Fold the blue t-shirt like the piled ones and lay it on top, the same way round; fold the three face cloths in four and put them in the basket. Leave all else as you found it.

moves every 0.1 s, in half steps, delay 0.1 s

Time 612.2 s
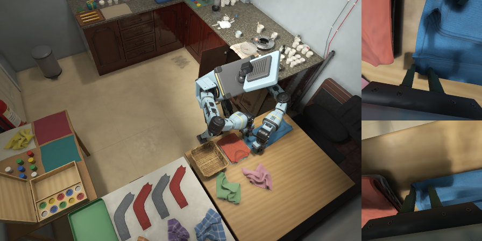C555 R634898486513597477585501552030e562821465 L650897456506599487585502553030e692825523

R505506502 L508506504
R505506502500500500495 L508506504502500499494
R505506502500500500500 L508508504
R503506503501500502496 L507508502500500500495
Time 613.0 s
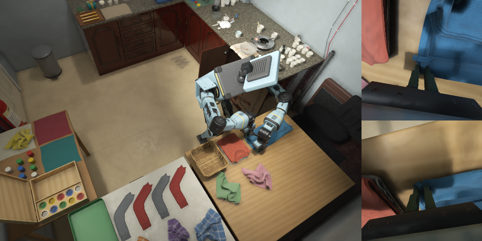C555 R636898487512597477585501552013e565821466 L652897457506599487585502553013e694824524

R505506502 L508508504
R503508503501500502495 L508508504502498499495
R503508503500500500495 L507508502501500497495
R501506502
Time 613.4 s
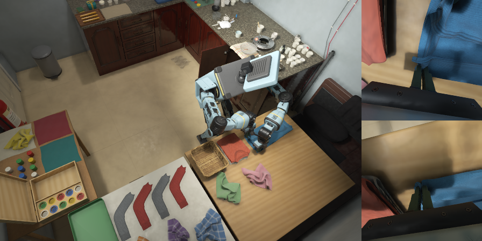C555 R637898488512597477585502552006e566822466 L653897458506599487585502553004e695824525

L504508501500500500500
hold
L504508501500500500490
hold
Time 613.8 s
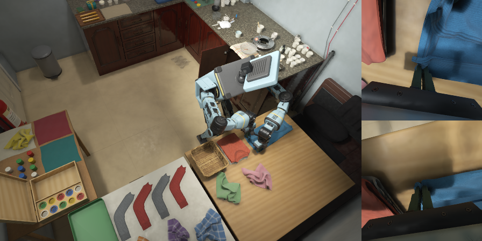C555 R637898488512596477585502552006e567822466 L653897458506599487585502553004e695824525

L503506501
R498500501 L503500501
R499492503501498502500 L503492501
R499482503 L503480501500500500500
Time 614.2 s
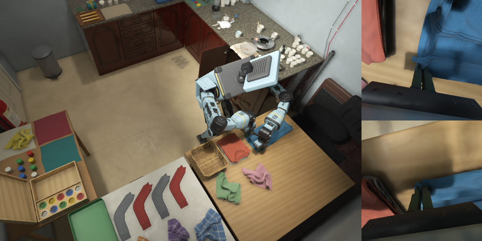C555 R637898488512597477585502552006e566821466 L653897458506599487585502553004e696824525

R501470502499500503500 L503470503499500503500
R501464502499500503500 L506464504
R502462506499500504500 L508462505499500503500
R502462506499500504500 L509460507499500503500
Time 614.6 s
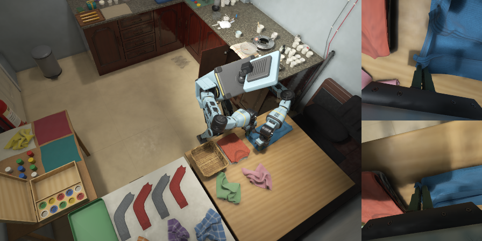C555 R637891488510597476585504553006e566818466 L654890459505599486585503553004e698821526

R504462505498500505500 L512462509499500504500
R507462508498500505500e517470511 L514460508498500505500e521474518
R513462512498502505500e524468514 L517462511498500505500
R519462517498502505500 L522460513498500505500
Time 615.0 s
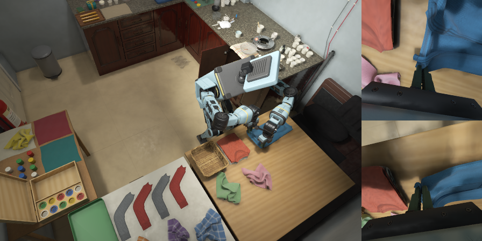C555 R639883490507597475585507552006e568813468 L657882461502599485585507553004e702817529

R525462516498502505500 L524462514498500505500
R528464518498500505500 L526464514498500505500
R526466518498500505500 L526466514497500503500
R521474516497500503500 L521474511497500503500
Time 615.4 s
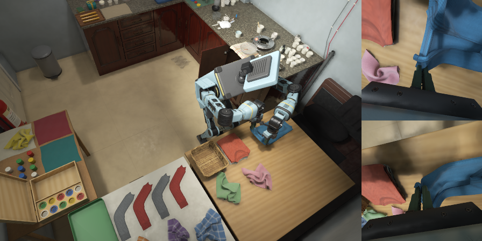C555 R644875494503596473585512551006e575807472 L662873464498598483584511552004e709812534

R515482512 L515482507
R508490505 L508492504
R503498501
L500500500
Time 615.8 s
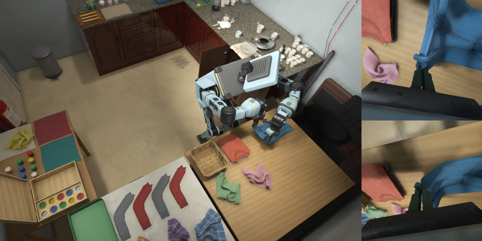C555 R647871496502596472585513551006e580805474 L665870466497598482584513552004e713811538

hold
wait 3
B500502500
B499507500
B499512500
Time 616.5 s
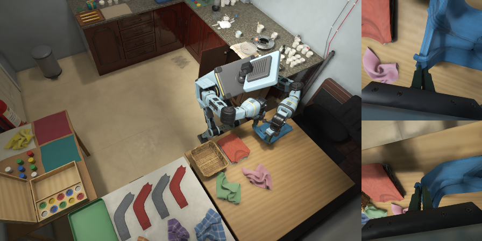C555 R647872496503596472585513551006e580805474 L665870466497598482584512552004e713811538

B498516500
B497520500
B497525500
B497528500
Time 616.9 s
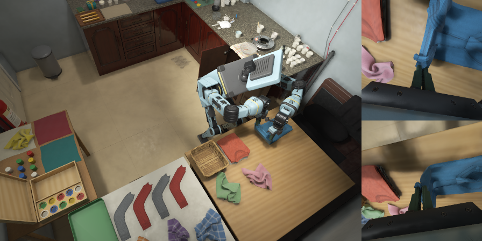C555 R654872500503596472585513551006e585805478 L671870470497598482584512552004e718811542

B497531500
B496534500
B496536500
B495537500
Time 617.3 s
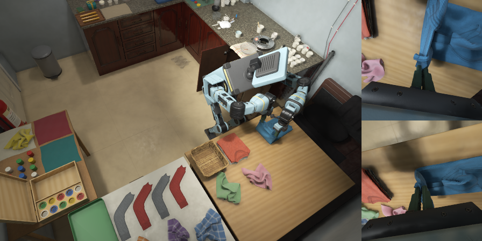C555 R665872507503596472585513551006e597805485 L683870478497598482584513552004e730811549

B495537500
B496537500
B496536500
B496535501
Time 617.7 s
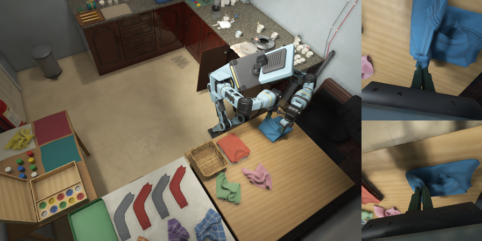C555 R679872516503596472585513551006e610805494 L697870487497598481584513552004e743811558

B496533501
B496530500
B497527500
B497523500
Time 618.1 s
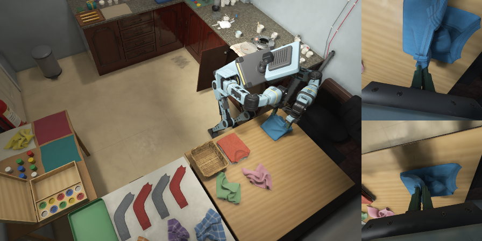C555 R691872524502596472585513551006e623805502 L709870494497598481584513552004e756811566

B498519500
B498515500
B499510500
B500505500
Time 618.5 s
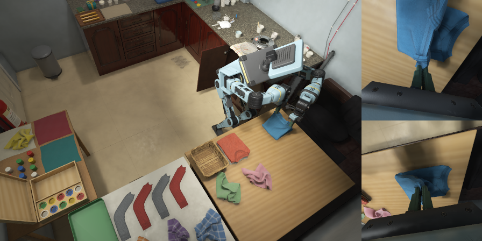C555 R698872528502596472585513551006e630805506 L716870499497598481584513552004e763811570

hold
hold
hold
hold
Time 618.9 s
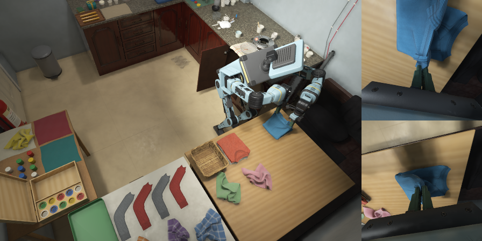C555 R698872528503596472585513551006e631805507 L716870499497598482584513552004e764811571

hold
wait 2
Re504524492
Re503544484
R499500498e502554482
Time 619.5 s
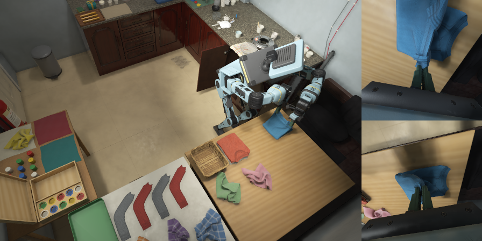C555 R698872529502596472585513551006e631807506 L716870499497598482584513552004e764811571

Re505556485
R500502500e507550489 L501502502
R505506502497502503500e516530498 L503506503497500503500
R510514505495502508500e529508509 L508514505495502508500
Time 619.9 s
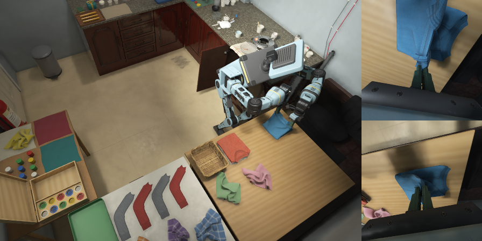C555 R698872529502596472585513551006e632818503 L716870499497598481584513552004e764811571

R514522510492504514500e541488519 L516524509492502514500
R517528511489506517500e555488527 L519530510489504517500
R519532510487506517500e560500529 L517534511488504519500
R516532509487506517500e558506530 L514532510488504519500
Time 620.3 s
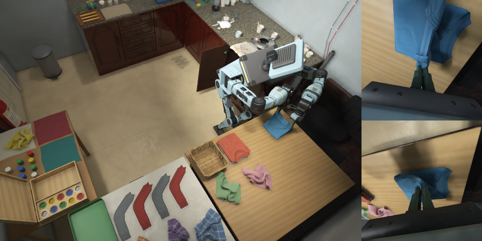C555 R701876530493594466585523548006e641818507 L719875501488596476584523550004e772815576

R514534508489506517500 L514534510488504519500
R511532507489506517500 L511532507488504519500
R509532507491506516500 L508532505489502517500
R508530505490506514500 L508530505490502514500
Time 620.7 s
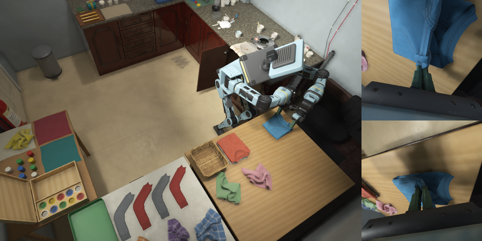C555 R704883532480589459583538541006e652821513 L722882502473591468580539545004e781823583

R508528504492504514500 L507530506490504514500
R506526504492504514500e531530521 L506528504492502514500
R503522503493504511500e522536513 L503522503493502511500
R503514501496502506500e514528508 L501514502496502508500
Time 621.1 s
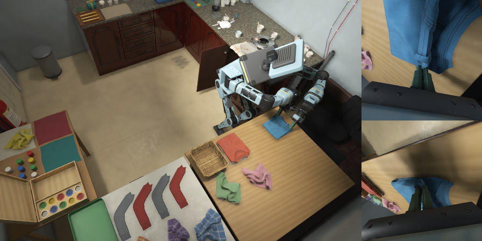C555 R706889533469583454580549535006e660826518 L723888504464585462576550540003e786831588

R500506500497500503500 L501508502
hold
hold
hold
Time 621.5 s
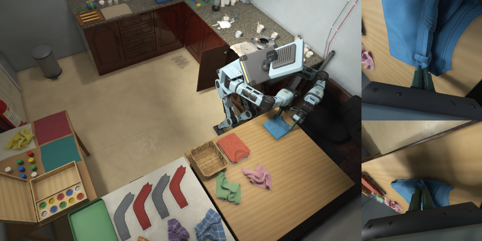C555 R706891533466581452578553533006e661829519 L723890504460583461575554539003e787833589

L499500498498500501500
hold
L500500500
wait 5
R499500498502500499510 L500500500502500499510
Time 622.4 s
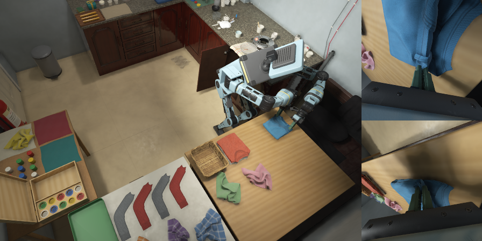C555 R706891533466581452578553533006e661829519 L723890504460583461575554539003e787833590

R501500497501500497514e495486498 L500500500501500497516
R501500497503500497500e496476499 L498500501501498497500
R499500498503498497505e492480496 L499500503503498497505
R499502496502498495500e489484493 L501500502504500494500
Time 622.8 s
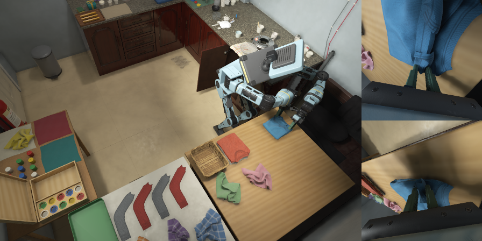C555 R706891532467582453579551534020e661827519 L723890504462584461575553540019e787833589

R501502496504498492500e489482493 L500502500504500492500
R501502497507498489500e486478492 L501502502505498490500
R503502501509496488500 L501502504508496486500
R506504504511494483500 L506502504511496483500
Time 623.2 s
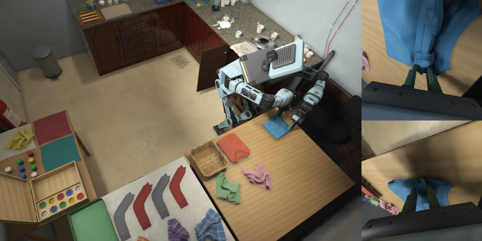C555 R706892532473585455581545537025e658823518 L723890504467587464578547542024e785831587

R510510505513494478500 L511508507514496480500
R514510508513494478500e470506477 L515510507513496478500
R517508511513494478500e477502483 L516508509513498478500
R519506512511494483500 L519506512512498481500e484478487
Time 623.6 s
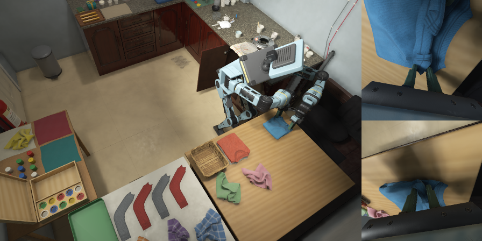C555 R708893533487592463584530544025e653823513 L725892506480594471582532548024e781826583

R521504511508496486500 L520504514510498486500e492480495
R527504516507498489500e504524499 L525504516507498489500
R528506518507498491500e506528500 L528506518507498491500
R528504518507496491500 L530502517507498489500
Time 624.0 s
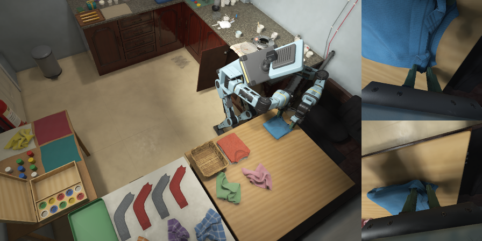C555 R713894536498595469586518549025e651826512 L730893509492597478584519551024e780823581

R525502516507496489500 L526502518507498489500
R522500513505498490500 L523500515505498490500
R519500510505498490500 L519500510505498492500
R514492508505498492500 L514492508506498493500
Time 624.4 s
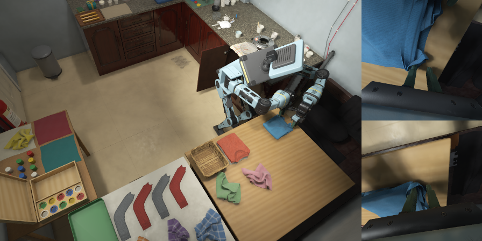C555 R718895539506596473585509551025e652828512 L736894512499598483584510553024e780821583

R511480507504498494500 L508480505504500494500
R508470505502498495500 L508470504502500495500
R506464504502498495500 L506464504502500495500
R503464503503498497500 L505464502502498495500
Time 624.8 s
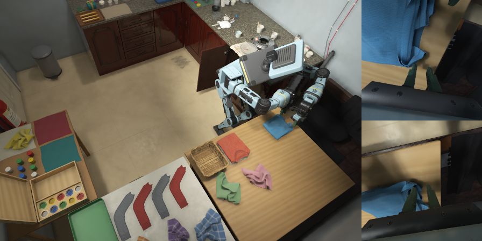C555 R721891541511597476585503553025e652828512 L738890514504599486584504553024e780819583

R503468501503498497500 L503468501503498497500
R502476499 L503474501e494480500
R500482500 L501482502501500497500
L500490500
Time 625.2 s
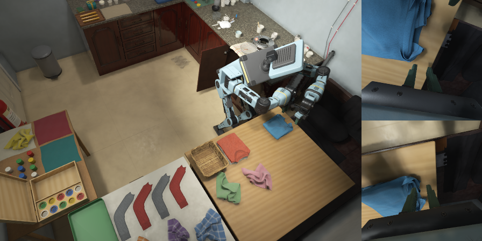C555 R721884541514597478584500554025e650825511 L739883514507599488584501554024e779815583

hold
hold
hold
hold
B501496500
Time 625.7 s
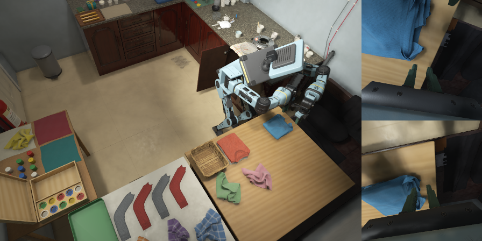C555 R721883541514597478584500554025e650824511 L739882514508599488584500554024e779813583

B503489500
B504481500
B506475500
B507470500
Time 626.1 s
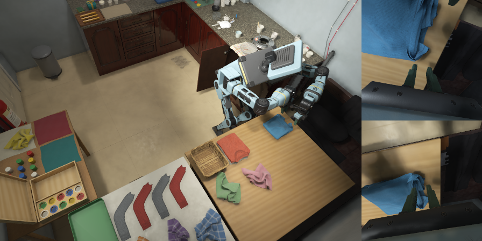C555 R717883538513597478584500554025e647824508 L735882511507599488584500554024e775813580

B507468500
B507468500
B507470500
B506473500
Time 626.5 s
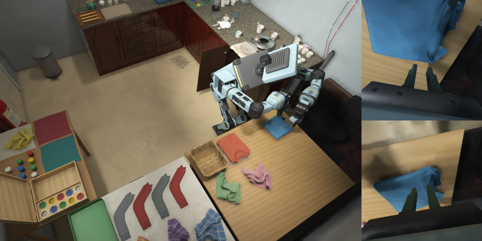C555 R706883529514597478584500554025e636824500 L723882502508599488584500554024e764813572

B505479500
B504486500
B502494500
hold
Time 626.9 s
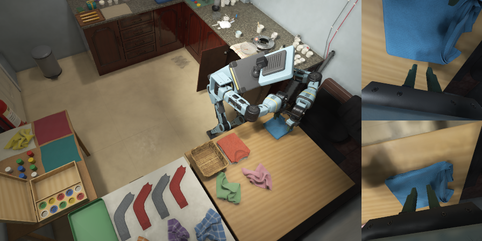C555 R699883523514597479584500554025e628824493 L717882496508599488584500554024e757813565

hold
hold
hold
R493498498500500500503 L497500503500500500488
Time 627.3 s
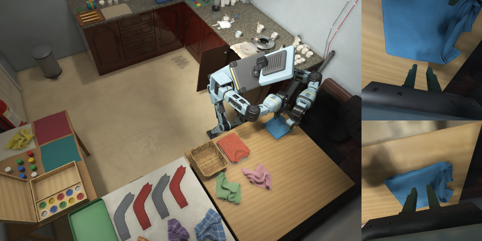C555 R700883524514597478584500554025e629824493 L717882496508599488584500554024e757813565

R484496497500500500506 L493500509502500499500
R470494494 L488500515504500501500
R461492491 L486500520504500501500
R452490486 L484502525504500501500
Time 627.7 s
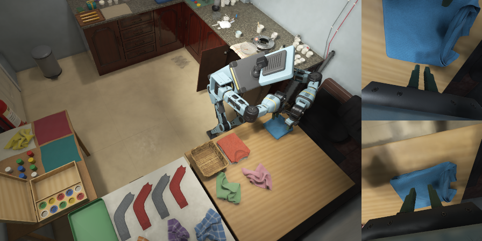C555 R695882523514597479584500554031e626824491 L715882499507599490584499554012e757813565

R447490483500500500505 L482502528504500501500
R443492478 L481504530504502501500
R442494481502500499503e443490478 L483504530504502501500
R442496481 L484504531504502501500
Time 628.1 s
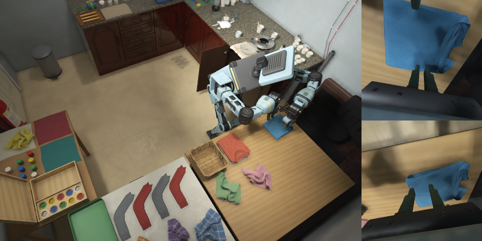C555 R683881519514597478584500554039e616823486 L712882505507600494584497555012e757813566

R439498478500500500503 L484504533506500500500
R431500474 L485506535509500501500e501494504
R426500474500500500503 L485510535510500503500e501496504
R439502478 L489514529507500502500
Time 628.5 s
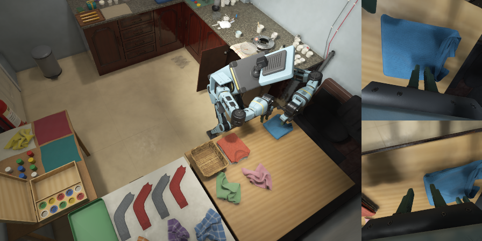C555 R669880514515597478584500554045e601822482 L708883512506600499584495554012e757812566

R457500482 L495518521507500502500
R474500486 L498522511
R485500493501502502505 L498526507
R492500496 L499524503
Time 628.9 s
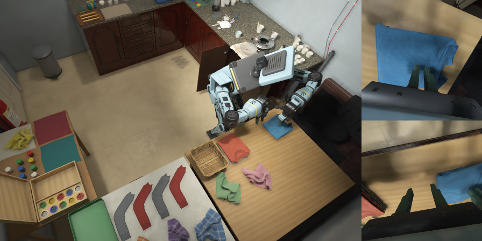C555 R661880510515597478584499554049e589823480 L707888516505600503584494554012e758814567

L500516500
L500508500
hold
hold
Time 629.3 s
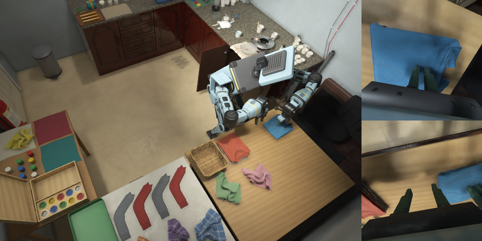C555 R660880510514597478584500554050e588823480 L707891516505600503584494554012e758816566

hold
L500502500
L500506500
L500510500
L500512500
L502510499
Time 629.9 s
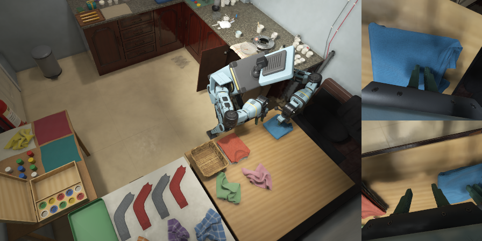C555 R660880510514597478584500554050e589823480 L707892516505600503584494554012e758817566

L503510501
L501510502
hold
L500504500
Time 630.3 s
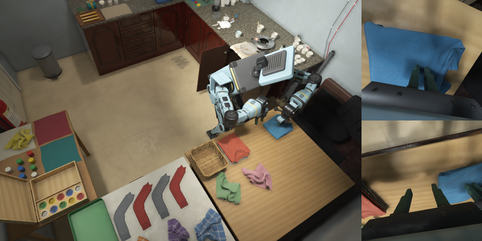C555 R660880510514597478584500554050e589823480 L707894516505600503584494554012e758818566

L500504500
L500504500
L500504500
hold
